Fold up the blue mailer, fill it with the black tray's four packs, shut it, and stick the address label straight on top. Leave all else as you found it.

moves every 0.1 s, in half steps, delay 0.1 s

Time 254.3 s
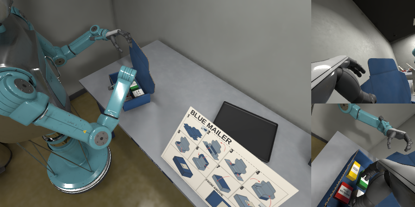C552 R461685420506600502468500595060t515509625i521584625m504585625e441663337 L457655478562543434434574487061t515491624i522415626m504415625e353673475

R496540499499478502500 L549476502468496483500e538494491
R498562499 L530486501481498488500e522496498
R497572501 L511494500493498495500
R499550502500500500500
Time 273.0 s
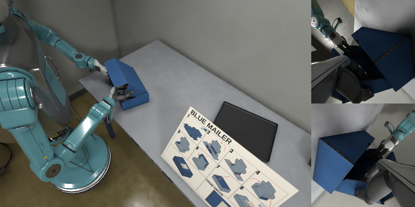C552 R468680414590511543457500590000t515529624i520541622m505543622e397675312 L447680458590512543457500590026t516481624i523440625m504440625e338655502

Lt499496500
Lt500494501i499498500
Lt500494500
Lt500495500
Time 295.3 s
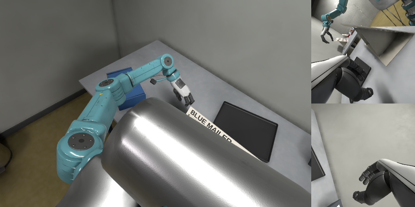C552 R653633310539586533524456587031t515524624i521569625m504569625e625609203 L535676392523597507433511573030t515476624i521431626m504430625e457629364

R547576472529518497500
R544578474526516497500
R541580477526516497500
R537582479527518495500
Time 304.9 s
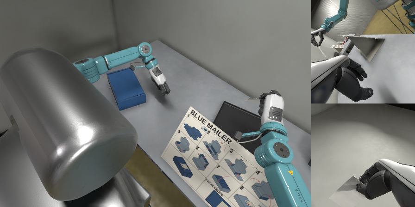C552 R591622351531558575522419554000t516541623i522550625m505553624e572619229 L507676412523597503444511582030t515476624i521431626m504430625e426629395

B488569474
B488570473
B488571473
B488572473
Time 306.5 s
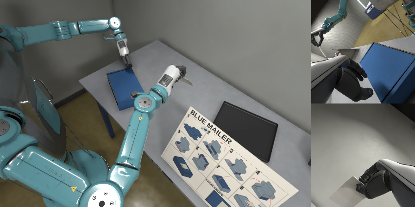C552 R521622381552558562538419545000t516541623i522550625m504552624e466619270 L459677465523597496472511595030t515476624i521431626m504430625e377629472

B493535487
B494530488
B495525490
B497519493
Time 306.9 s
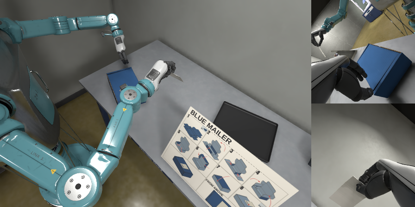C552 R512622387555558560539419543000t516541623i522550625m504552624e453619278 L454677473523597495476511596030t515476624i521431626m504430625e372629484

B498513495
B499507497
hold
hold
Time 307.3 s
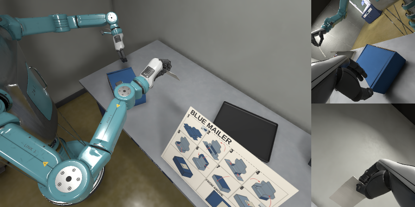C552 R509622389556558559540419542000t516541623i522550625m504552624e448619282 L452677476523597494478511597030t515476624i521431626m504430625e371629489

hold
hold
hold
R471518525500506500500
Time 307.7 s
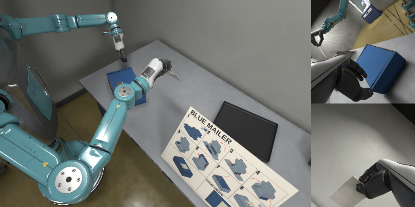C552 R509622389556558559540419542000t516541623i522550625m504552624e448619282 L452677476523597495477511597030t515476624i521431626m504430625e371629489

R445538550500512500500
R431546563500514500500
R431546562501514498500e511550562
R432546560501514498500
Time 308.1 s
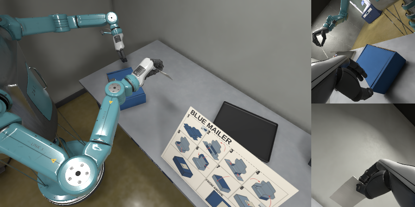C552 R500628397559558555543419539000t516541623i522550625m504552624e449626289 L452677476523597495477511597030t515476624i521431626m504430625e371629489

R432546560500514500500
R432550560500514500500
R432550560500514500500e488556587
R434550560500514500500e483552590
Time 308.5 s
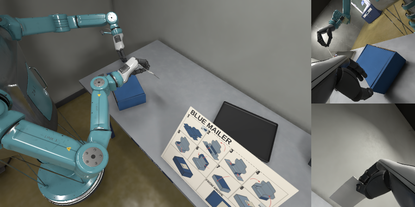C552 R486638409565558549546418534000t516541623i522550625m504552624e449638304 L452677476523597495477511597030t515476624i521431626m504430625e371629489

R434550560500514500500e474552591
R435552559498514499500e464550589
R435552559498514499500i497482490m501492495e458546587
R435554557500514500500e452540587
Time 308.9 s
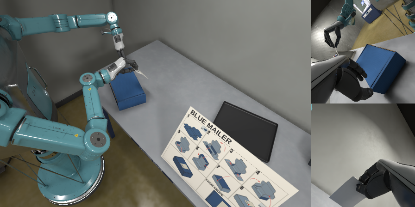C552 R472649422570558542550418530000t516541623i522550625m504552624e444649323 L452677476523597495477511597030t515476624i521431626m504430625e371629489

R435556557500514500500e446536584
R437554557501514498500e441530582
R441550554500512500500i498483491m500493496e441524576
R461532534
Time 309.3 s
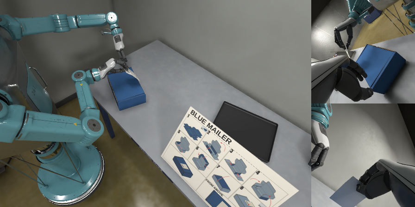C552 R459661434574557534552418524000t516541623i521550625m505552624e433657341 L452677476523597495477511597030t515476624i521431626m504430625e371629489

R485512511500502500500
hold
hold
hold
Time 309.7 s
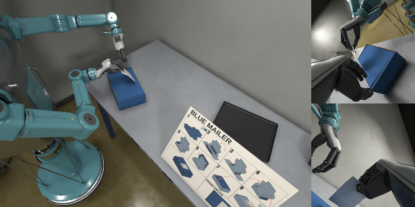C552 R454665438576557532553418522000t516541623i522550625m505552624e428659347 L452677476523597495477511597030t515476624i521431626m504430625e371629489

hold
hold
R503500499
hold
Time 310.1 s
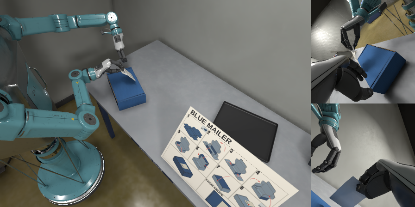C552 R454665438576557532553418522000t516541623i522550625m505552624e428659347 L452677476523597495477511597030t515476624i521431626m504430625e371629489

hold
hold
R499516502504508501500
R499530504506512502500
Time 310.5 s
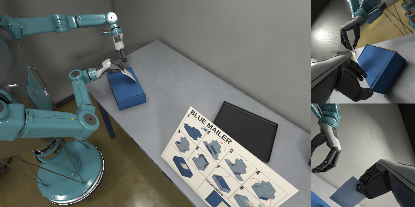C552 R454665438576557532553418522000t516541623i522550625m505552624e428659347 L452677476523597495477511597030t515476624i521431626m504430625e371629489

R497532503504510501500
R497528501502506501500
R498530499
R494534498
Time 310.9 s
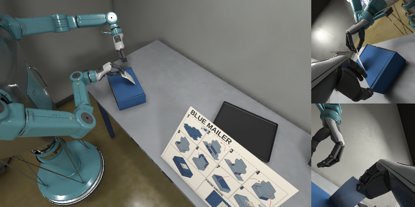C552 R454671438577557528555418516000t516541623i522550625m505552624e423661349 L452677476523597495477511597030t515476624i521431626m504430625e371629489

R491536496
R487536495t502514495i498487494m500494497
R483538494t501505498i499495498m500498499e488508498
R479538492t500499500i500501500m500501500e488508498 L502502494
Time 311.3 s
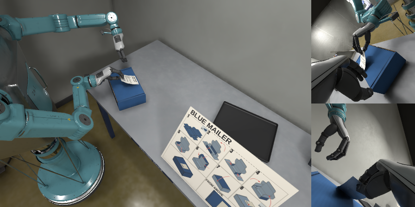C552 R452679437577557528555418516000t516541623i522550625m505552624e420663349 L452677476523597495477511597030t515476624i521431626m504430625e371629489

R482536491i500501500m500501500 L518510464
R485534494t500498500i500502500m500502500 L535518430
R493524495t500497500i500502500m500503500 L544520412
Rt500493500i500507500m500506500 L542520411
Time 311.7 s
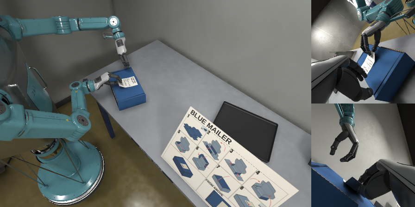C552 R448686436577557528555418516000t516539623i522552625m505554624e417665348 L457679466523597495478511597030t515476624i521431626m504430625e373630486

Rt500487501i500513500m500510501 L533518419
Rt499485501m500509501 L524516426
R502496501t499487501 L518514430e519506479
R502496501t499488501i499503500m499503500 L514514437
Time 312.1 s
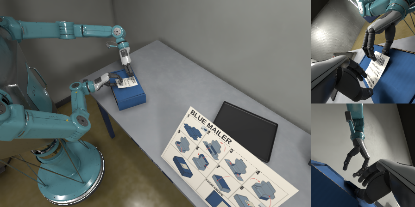C552 R448687436577557528555418516019t516530623i522564625m505564625e417665348 L464683450523597495477511597030t515476624i521431626m504430625e380634479

R502498501t499488501 L509516460
R502498501 L504522484
R504498501 L500520500
R504496501 L499514504
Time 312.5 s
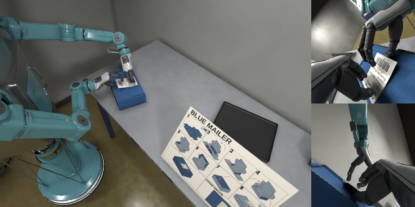C552 R449685436577557528555418516026t515525624i521566625m504566625e417665348 L465687442523597495477511597030t515476624i521431626m504430625e382635476

R504496501t499493501 L498512506
R504496501 L500512506
Rt499497501
hold
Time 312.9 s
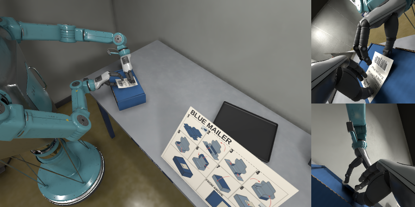C552 R449684436577557528555418516030t515520624i521566625m504566625e418665349 L465688443523597495477511597028t515474624i521431626m504430625e382636476

Rt499500501
Rt499501501
Rt499502500 Lt500503501
Rt500502500
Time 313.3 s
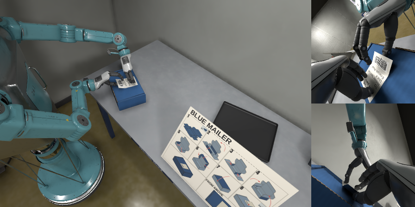C552 R449684436577557528555418516029t515521625i521566625m504566625e418665349 L465688443523597495477510597028t515474624i521431626m504430625e382636476

Rt500503500 Lt500504501
R491500495
R478500490t499503499
R466500487t498503499 Lt500505501
